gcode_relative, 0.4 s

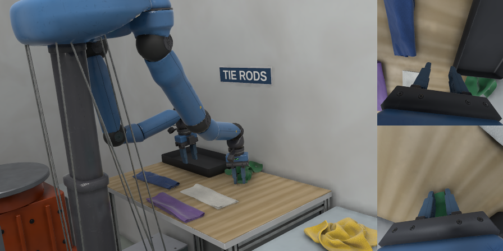R 564 -38 874, 3 -2 -100, -65 76 -3, 26. L 455 166 965, 10 -1 -100, 100 -1 10, 45. Base. Camera -685 -1379 1544, 58 78 -22, 79 -61 -9

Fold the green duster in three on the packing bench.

T1 G91 G1 X2.5 Y-2.6 Z0.1 A-0.4 B0.4 C0.0 S17.3
